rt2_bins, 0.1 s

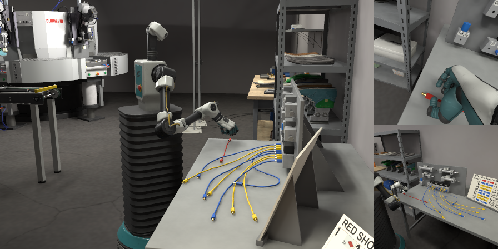R 373 -317 42, 24 29 -93, 76 -65 -1, 13, tips 18 27 106, 17 67 108, 6 43 74, -10 41 66, -21 39 60. Base. Camera -817 -2355 651, 39 89 -22, 91 -41 -1

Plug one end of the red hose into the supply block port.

0 129 128 120 128 128 128 220 128 128 128 128 128 128 128 128 128 128 128 128 128 128 128 128 128 128
